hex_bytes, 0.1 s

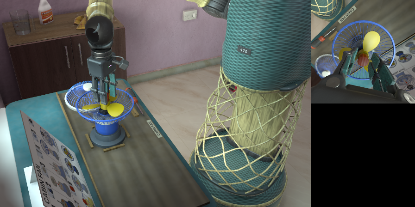R -158 662 948, 0 100 0, -47 0 -88, 41. Camera 864, 1 59 81, 100 -2 0

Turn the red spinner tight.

7F37FC7F57F47E5568A30
